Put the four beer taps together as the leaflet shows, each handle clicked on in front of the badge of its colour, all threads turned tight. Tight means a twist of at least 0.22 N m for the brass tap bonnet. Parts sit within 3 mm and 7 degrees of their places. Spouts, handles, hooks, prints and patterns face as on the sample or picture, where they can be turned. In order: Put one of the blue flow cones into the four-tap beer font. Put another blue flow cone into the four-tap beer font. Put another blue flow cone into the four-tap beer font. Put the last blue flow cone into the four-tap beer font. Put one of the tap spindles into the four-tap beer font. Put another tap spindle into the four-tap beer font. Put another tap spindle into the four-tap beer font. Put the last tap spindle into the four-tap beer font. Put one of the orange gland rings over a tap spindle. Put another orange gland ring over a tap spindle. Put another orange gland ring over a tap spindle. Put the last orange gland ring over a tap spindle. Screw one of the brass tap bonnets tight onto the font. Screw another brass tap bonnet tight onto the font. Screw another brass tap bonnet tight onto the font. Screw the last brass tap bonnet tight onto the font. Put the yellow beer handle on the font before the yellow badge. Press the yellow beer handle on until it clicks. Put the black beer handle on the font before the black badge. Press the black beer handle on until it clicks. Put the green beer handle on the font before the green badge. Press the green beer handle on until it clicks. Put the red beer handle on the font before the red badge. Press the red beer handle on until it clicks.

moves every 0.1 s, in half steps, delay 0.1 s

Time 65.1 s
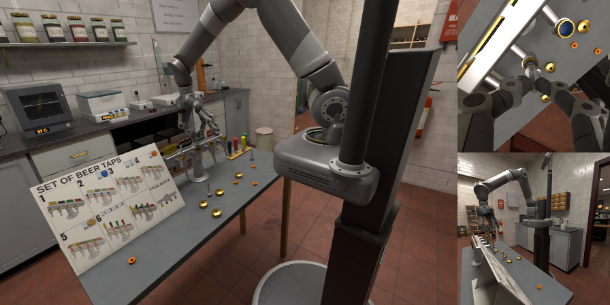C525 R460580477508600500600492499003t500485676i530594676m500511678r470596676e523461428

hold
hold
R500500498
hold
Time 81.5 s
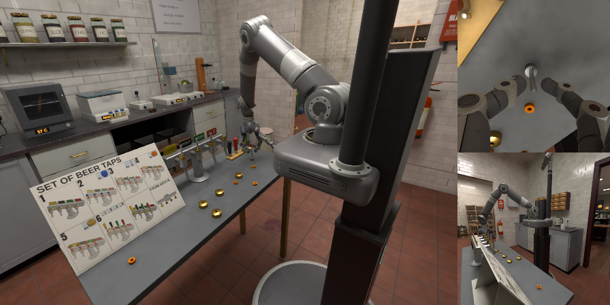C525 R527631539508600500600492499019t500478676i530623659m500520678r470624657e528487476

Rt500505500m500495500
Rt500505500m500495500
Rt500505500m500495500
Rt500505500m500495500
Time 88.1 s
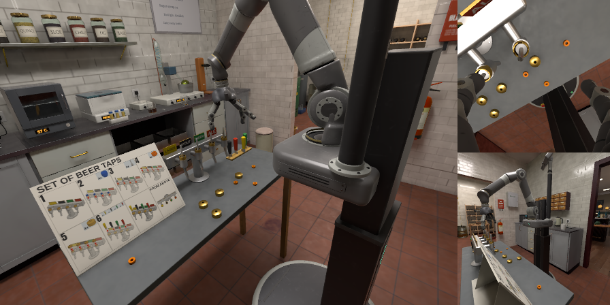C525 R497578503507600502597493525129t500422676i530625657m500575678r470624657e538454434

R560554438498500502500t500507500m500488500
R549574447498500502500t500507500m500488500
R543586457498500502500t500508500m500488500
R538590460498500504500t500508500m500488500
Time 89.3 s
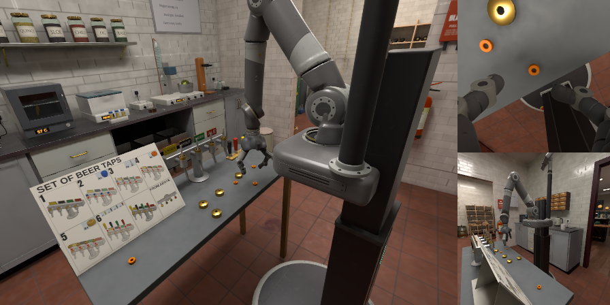C525 R524629474501600500597499525059t500449676i530625657m500531661r470624657e533464452

R502518498t500512484m500496499
Rt500511489m500498500
Rt500508494
Rt500507498
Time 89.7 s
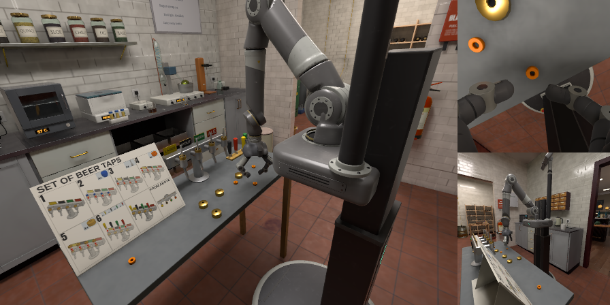C525 R525635473500600500597500525037t500465659i530625657m500525660r470624657e533468459

Rt500505500
Rt500505501
Ri500499500m500498499r500499501
R500514500i500500499m500499500r500501500
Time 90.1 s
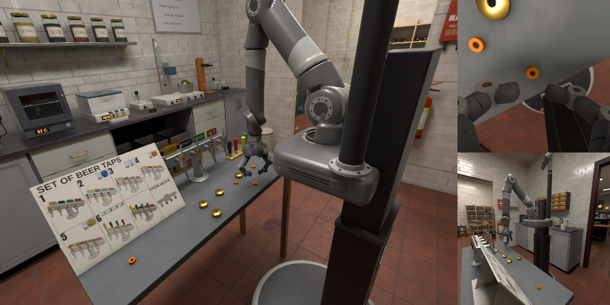C525 R525634473500600500597500525029t500471657i530625657m500524660r470624657e533468459

R500534500i500499500m500497499r500499501
R498544500t500501500i500502499m500501500r500500499
R498542500
R500534500r500503497
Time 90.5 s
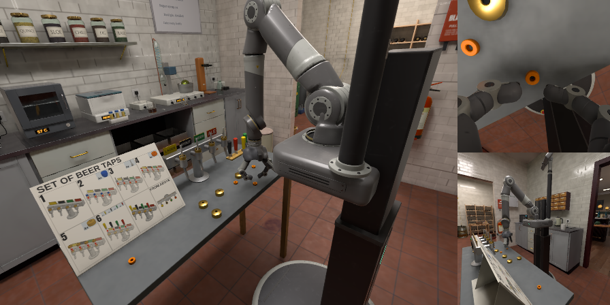C525 R525641473500600500597500525026t500473658i530624657m500522659r470623659e531473464

R502526500r500503497
R500514500r500503497
R500504500r500503497
Rr500503497
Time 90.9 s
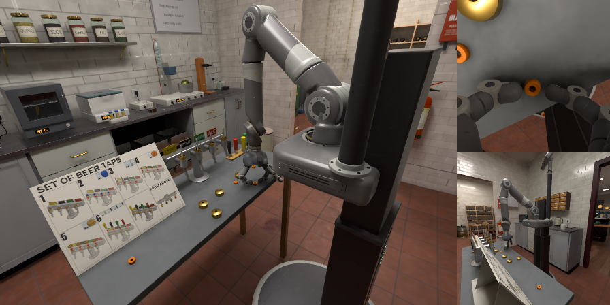C525 R525647473500600500597500525027t500474658i530625657m500524660r470620661e530479470

Rr500503497
Rt500502500m500499500r500506495
Rt500505500m500495500
hold
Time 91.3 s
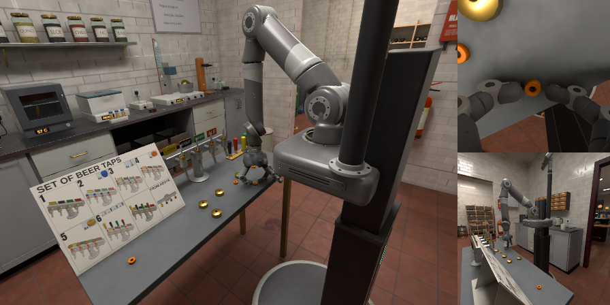C525 R525647473500600500597500525026t500474658i530625657m500524660r470618663e530479470

Rt500504500m500495500
Rt500503500m500495500
Rt500503500m500495500
Rt500503500m500495500
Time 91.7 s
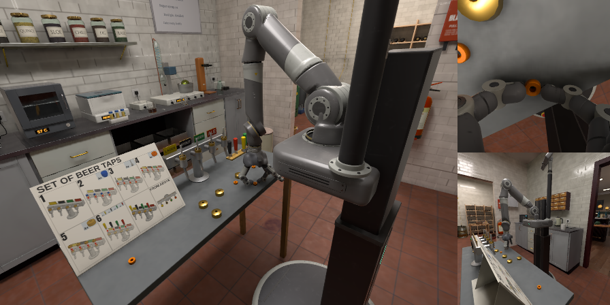C525 R525647473500600500597500525016t500479658i530625657m500518660r470624657e530479470

Rt500499499m500499499
Rt500501498i500498502m500496498r500498501
Rt500503497i500493506m500494496r500494505
Ri500492506m500494497r500491508
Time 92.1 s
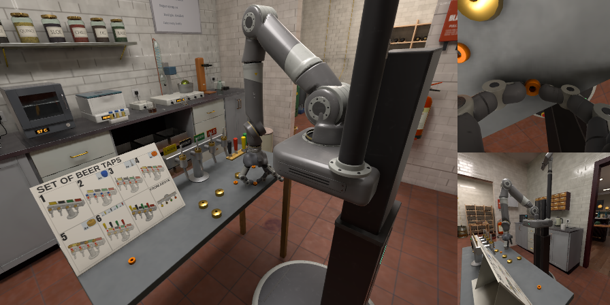C525 R525647473500600500597500525014t500479658i530624657m500516660r470622659e530479470

R498490500t500505498i500492507m500493497r500492506
R496476500i500492506r500494505
R482454497i500492506r500495504
R464434494i500492506m500492497r500493504
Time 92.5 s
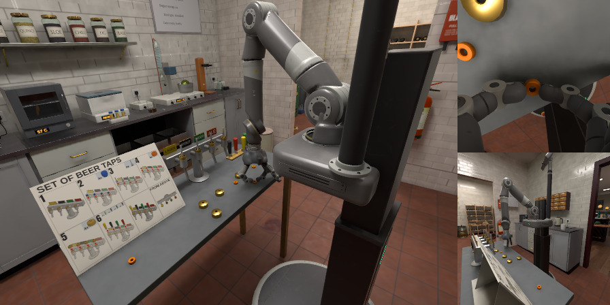C525 R524643473500600500597500525014t500479658i530614666m500516660r470612668e530476468

R449424489498502500500i500492505r500496503e486442399
R437424488498504500500e486450397
R431426488500506498500i500497502m500492496r500503498e490460399
R427426486500506498500i500496502e498466406
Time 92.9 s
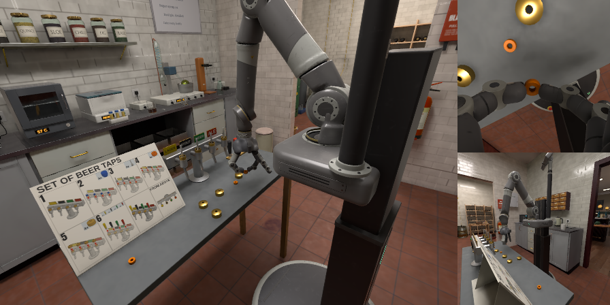C525 R512626471500600500597500523014t500479658i530605672m500516660r470606672e528464447

R427424486500506500500
R429422486500506500500i500498501
R431422484500506500500i500497501
R429422482500506500500
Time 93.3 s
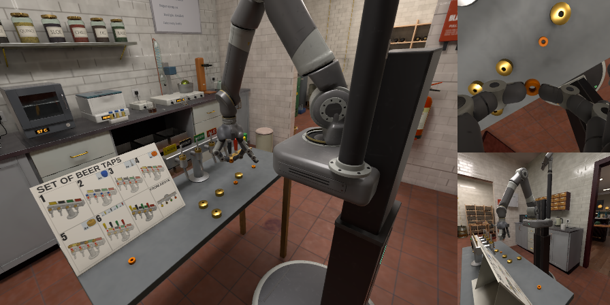C525 R496609467500600500598500518014t500479658i530602673m500516660r470605672e530457429

R429424484500506498500
R427426484500506498500i500496502
R421430485500506500500
R417438487500506500500
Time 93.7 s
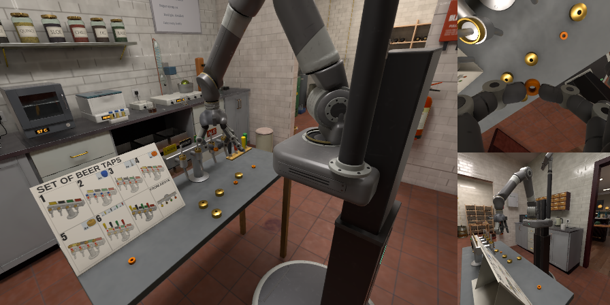C525 R480592463500600500599500514014t500479658i530598675m500516660r470605672e534453419

R409448488500506500500
R402460490500506500500
R404472490
R410484493498502500500
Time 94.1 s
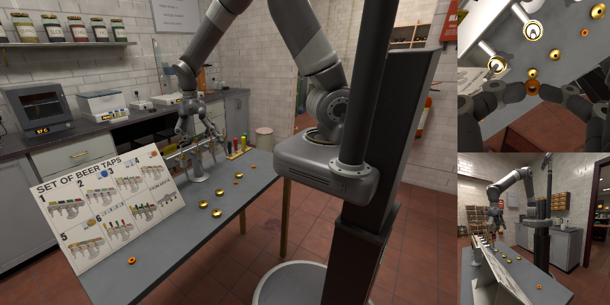C525 R460581461501600500600499509014t500479658i530596676m500516660r470605672e529456416

R430496496
R456508499500500502500
R478508499
R494504500
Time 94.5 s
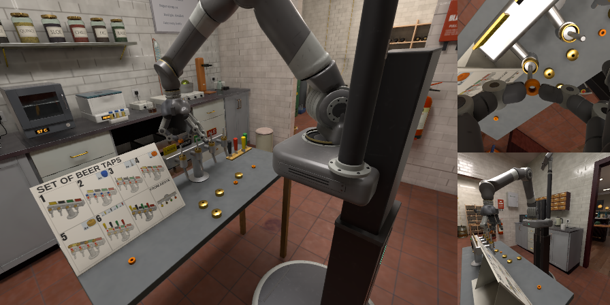C525 R446581460501600500600499509014t500479658i530596676m500516660r470605672e519462416

hold
hold
R500500500
R500508500
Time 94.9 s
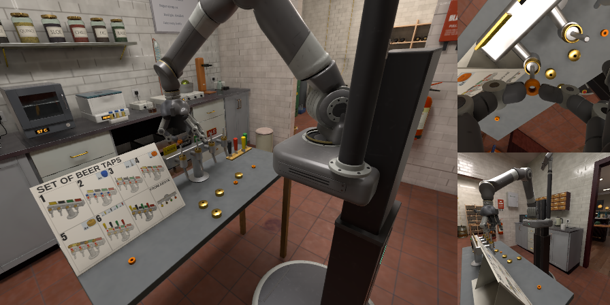C525 R446581460500600500600500509014t500479658i530596676m500516660r470605672e519462416

R500516500
R500520500
R500524500
R500534500
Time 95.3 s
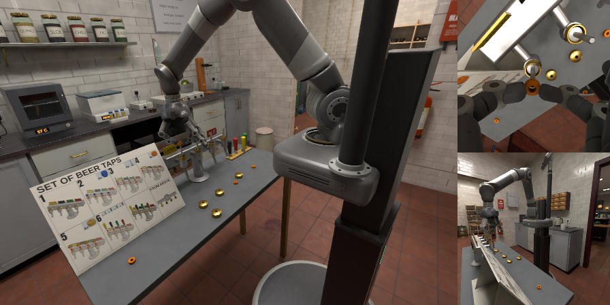C525 R446585460500600500600500509014t500479658i530596676m500516660r470605672e518463416

R500546500
R502554500
R502552500
R500540498
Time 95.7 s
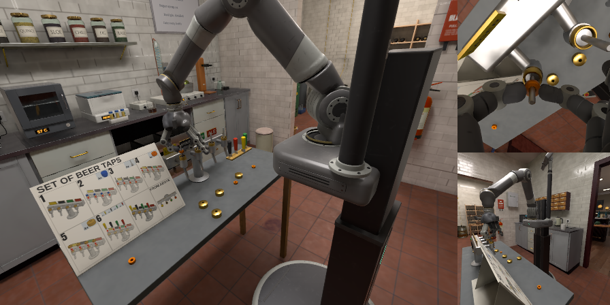C525 R446594460500600500600500509014t500479658i530596676m500516660r470605672e514466417

R500528498
R500516498
hold
hold
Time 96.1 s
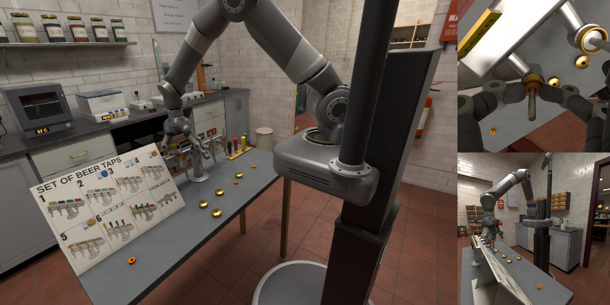C525 R446598460500600500600500509014t500479658i530596676m500516660r470605672e511469418

Rt500502499i500499500m500496498r500502499
R500504500t500501500i500499500m500499500r500501500
R500502500t500498500i500501500m500501500
R500500500t500497500i500501500m500503500
Rt500495500m500505500
Rt500494500i500508496m500507500r500506496
Ri500516491r500512491
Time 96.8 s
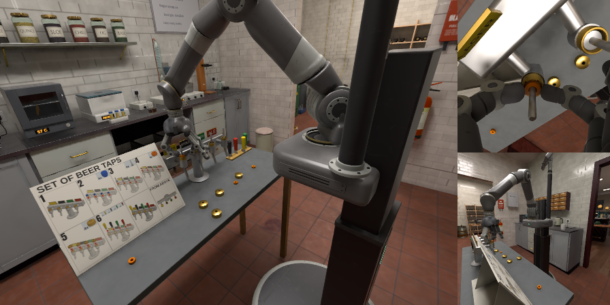C525 R446598460500600500600500509020t500476657i530597676m500519659r470605672e511469417

Rt500498500i500521487r500509493
R502494498t500500501i500518487r500513490
R500474492t500501501i500512490r500512490
R499456478i500505496r500510492
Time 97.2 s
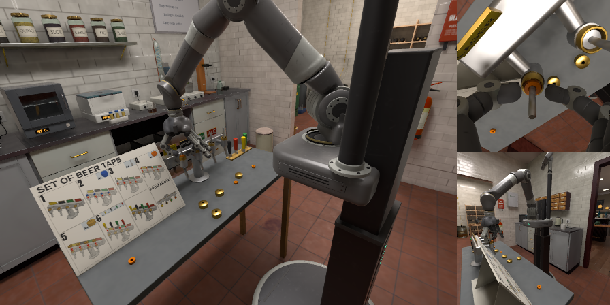C525 R446597459500600500600500509027t500473658i530618663m500524660r470614666e511468417

R497466446t500501500
R497490416
R494514401500498500500i500505496r500505496
R490530403500496500500i500504496
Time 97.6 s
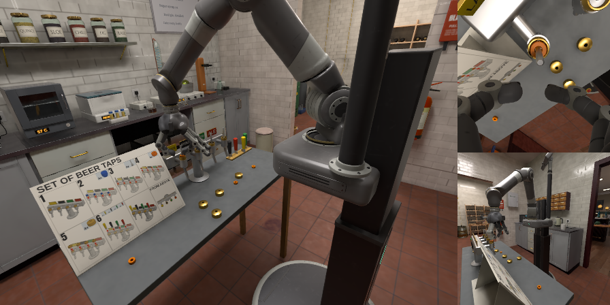C525 R445592446500600500600500509027t500474658i530621660m500524660r470618663e516464411

R488540407500492500500r500505496
R483544409500490500500r500504496
R477546410500490500500r500503497
R471546412500490500500
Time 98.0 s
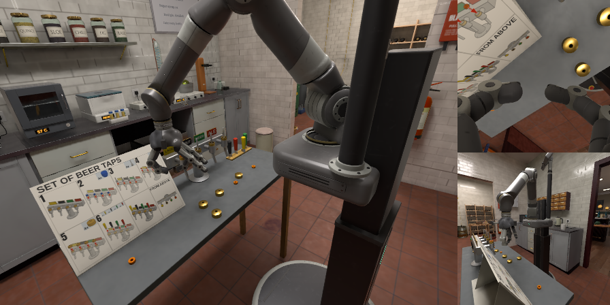C525 R442601425500600500599500515027t500474658i530624657m500524660r470623659e514467403

R463546416500490500500
R459544417498490500500e466538472
R457544417498490502500e466542474
R455544421500490502500e468548468
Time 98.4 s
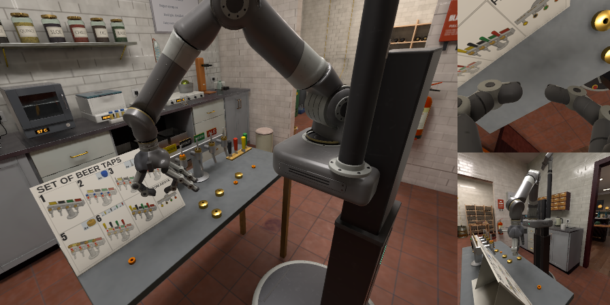C525 R433611406501600500597499522027t500474658i530624657m500524660r470624657e506475394

R457546419500490502500
R457546419500490502500
R461548417500490502500
R463548420498492502500
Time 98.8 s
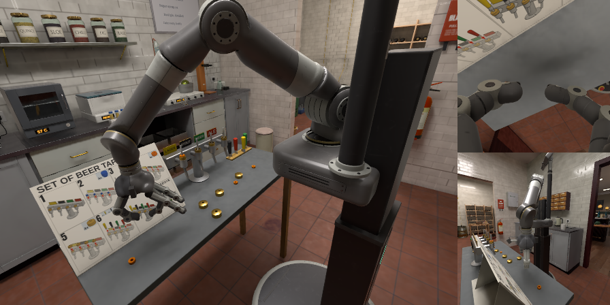C525 R423622388501600501595499530027t500474658i530624657m500524660r470624657e499487386

R468546428498494502500
R474542440500496502500
R482534459
R491524475
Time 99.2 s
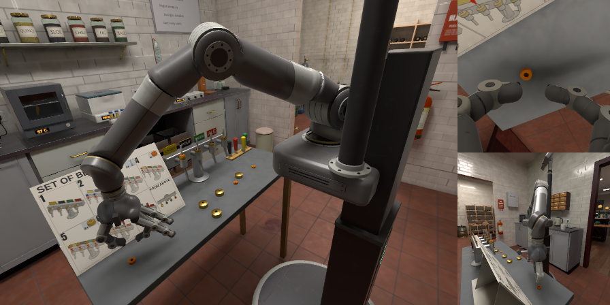C525 R417632373501600501594499533027t500474658i530624657m500524660r470624657e494500379

R497512490
hold
hold
hold
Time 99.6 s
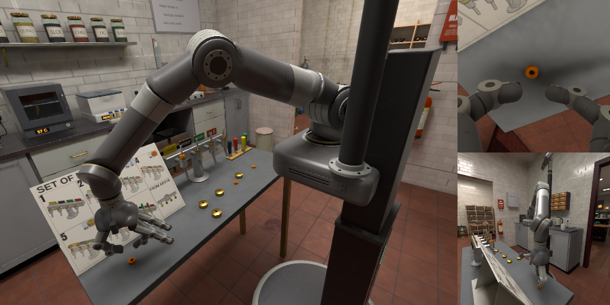C525 R416634370500600500594500534027t500474658i530624657m500524660r470624657e493503377

R498520500
R498542500
R498548500
R498540500
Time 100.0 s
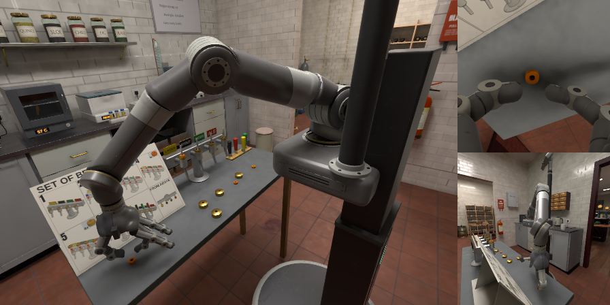C525 R416640370500600500594500533027t500474658i530625657m500524660r470624657e492507377

R502530502
R502522502
R500512500
hold
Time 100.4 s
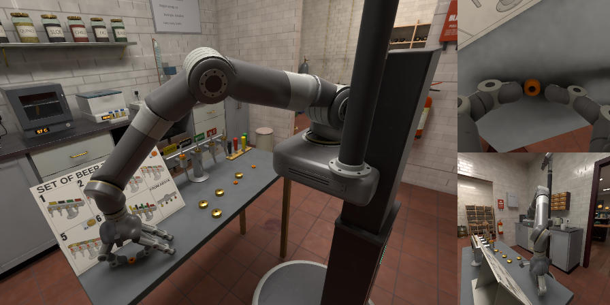C525 R416646370500600500594500533027t500474658i530625657m500524660r470624657e490512376

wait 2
Rt500505500m500496500
hold
Rm500496501
Rt500504500m500496501
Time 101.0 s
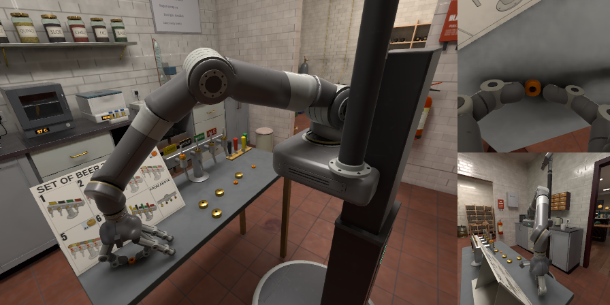C525 R415646370500600500594500533020t500477658i530625657m500521660r470624657e490512376

Rm500495500
Rt500503500m500495500
Rt500500499m500498500
Ri500499501m500497498r500499501
